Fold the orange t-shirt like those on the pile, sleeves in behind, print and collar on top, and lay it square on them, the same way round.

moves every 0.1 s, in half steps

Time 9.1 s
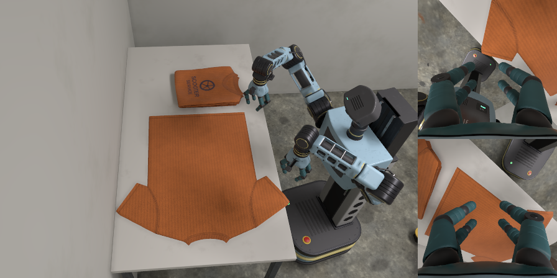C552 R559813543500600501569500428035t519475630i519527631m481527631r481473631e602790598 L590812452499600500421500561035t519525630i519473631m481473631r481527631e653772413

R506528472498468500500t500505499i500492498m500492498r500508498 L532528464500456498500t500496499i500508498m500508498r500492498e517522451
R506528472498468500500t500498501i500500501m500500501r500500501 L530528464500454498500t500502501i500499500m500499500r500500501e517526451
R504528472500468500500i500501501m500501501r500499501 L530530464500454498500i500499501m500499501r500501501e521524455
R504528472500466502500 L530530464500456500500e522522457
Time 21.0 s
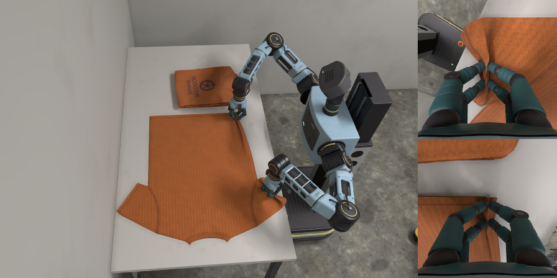C552 R543868573500600500600500508000t519492632i519508632m481508632r481493632e586803636 L576868462500600500419500442000t519506631i519490631m481491631r481507632e630817408

R500498502 L500490500500504500500
R500494500500500498500 L498482500500506502500
R498488500500500498500 L496472500500508502500
R498484500500500496500 L492462500500510502500
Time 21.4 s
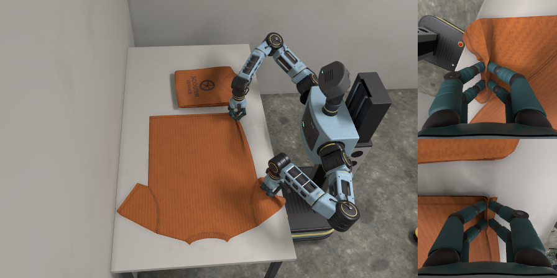C552 R543867573501600500600499508000t519492632i519508632m481508632r481493632e586802636 L576865462500600500417500444000t519506631i519490631m481491631r481507632e630816408

R496480500500500496500 L488454499500514500500
R494478500500500496500 L482448499500516500500
R490474501500500494500 L476442501500518502500
R486472501500500494500 L468436500500520502500
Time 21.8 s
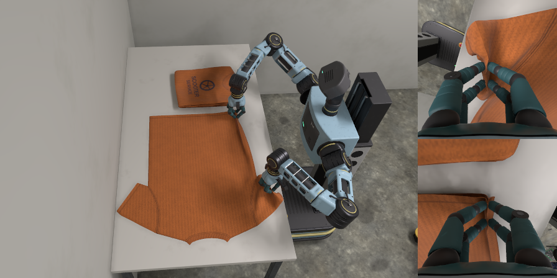C552 R542863573504600500600496508000t519492632i519509632m481508632r481493632e585801635 L572856461499600500412499452000t519506631i519490631m481491631r481507632e628812409

R484470501500500492500 L460434498498522502500
R482472499500500492500 L452434497498524502500
R478472499500500492500 L444436497500524502500
R474474499500500494500 L438440496500526504500
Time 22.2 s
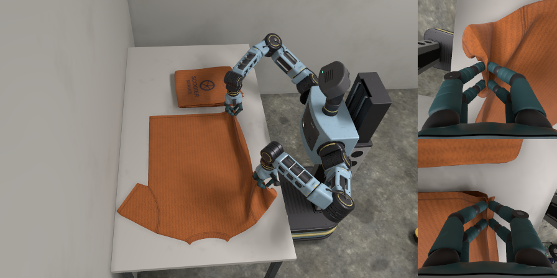C552 R538858573509600501599491508000t519492632i519509632m481508632r481493632e583800632 L563845461499600500406499465000t519506631i519490631m481491631r481507632e623806413

R472476498500500494500 L434448496500526504500
R472480498500500494500 L430454496498526504500e458464534
R470482498500500492500 L424462496498524504500e456466538
R468486498500500492500 L420468495498524504500e454470539
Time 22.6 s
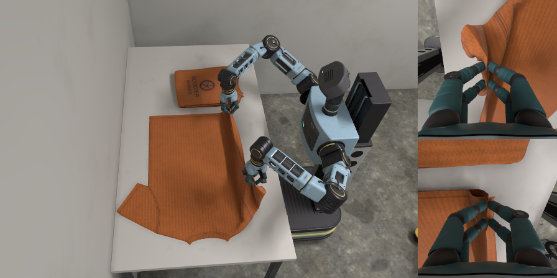C552 R533854572513599501599487508000t519492632i519509632m481508632r481493632e580800627 L551837459498600500402498479000t519506631i519490631m481491631r481507632e616800418

R466488498500500492500 L418476495500524504500
R466492498502500494500 L416484495500524504500
R466494498500500494500 L416494495498524504500
R466498498500500494500 L416502495498524504500
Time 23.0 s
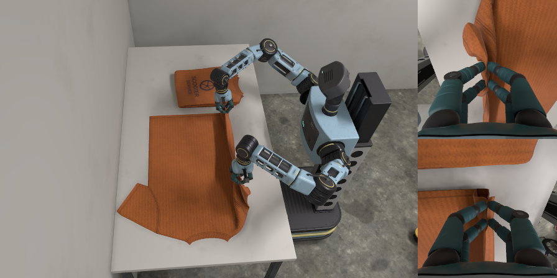C552 R527853572518598501598482508000t519492632i519509632m481508632r481493632e576800621 L537834458497600500400497493000t519506631i519490631m481491631r481507632e607797425

R466502498500500494500 L416510495498524506500
R468506498500500494500 L416518495498526506500
R468508498500500492500 L420526493498526506500
R470510498500500492500 L422534494498524504500
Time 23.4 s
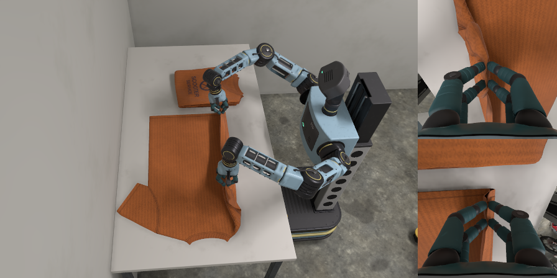C552 R521854571523597502597477508000t519492632i519509632m481508632r481493632e572802615 L523837457495600500400495508000t519506631i519490631m481491631r481507632e597798432

R470514498500500492500 L428542494498524504500
R474518499502500494500 L432548496498524504500
R476520499502500494500 L438554496498524506500
R478522499500500494500 L442558497498524506500
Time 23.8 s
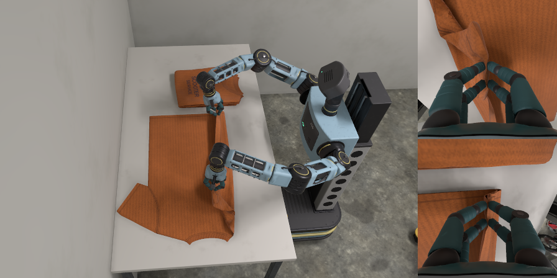C552 R516857571527596503596473508000t519492632i519509632m481508632r481493632e569805608 L511845456494600500403494522000t520506631i519490631m481492631r481507632e589802439

R480522499500500494500 L450562495498524504500
R484524499500500494500 L456564496496524504500
R488522499500500494500 L466562496496522504500
R492520500500500496500 L474556497498518504500
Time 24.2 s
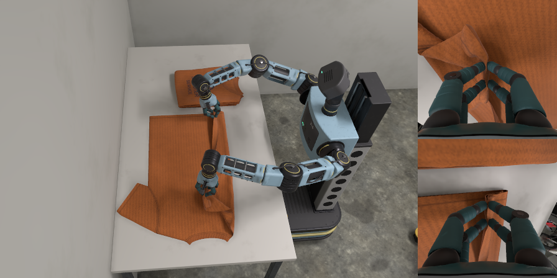C552 R513861571531595502595469508000t519493631i519509632m481508632r481493632e566809603 L503856456493600499406494535000t520506631i519490631m481492631r481507632e583808445

R494518500500500496500 L484550499498516504500
R498516500 L488542499498514502500
R500514502500500496500 L492534500498512502500
R500512502 L496528500500508502500
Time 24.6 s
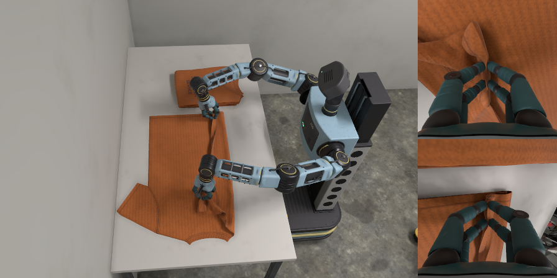C552 R512863571533594503594467508000t519493631i519509632m481508632r481493632e565812600 L501862455492600499409493541000t520506631i519490631m481492631r481507632e582812446

L500520500500506502500
R502504500 L500512500500504502500
hold
hold
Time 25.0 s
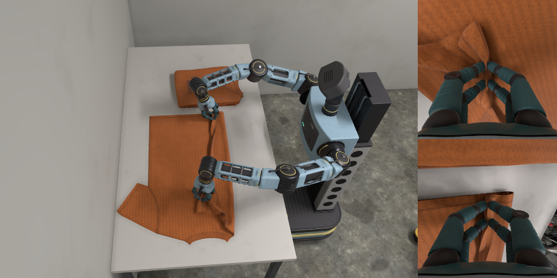C552 R512865571534594503594466508000t519493631i519509632m481508632r481493632e565813599 L500865455491600499410492544000t520506631i519490631m481492631r481507632e581813446

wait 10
Rt500527483i500461470m500461470r500536472 Lt499474483i500537473m500536473r500463471
Rt500513492i500476485m500477485r500521486 L502500502t499488491i500522486m500521486r500479485
Rt500492498i500503497m500503497r500495497 Lt499509499i500497498m500496498r500505497
R502498500500500502500t500482500i500517499m500517499r500482500 L500500502t499519500i500484500m500483500r500519499
Rt500480501i500520500m500520500r500480500 L498500504500500502500t499521501i500481501m500480501r500521500
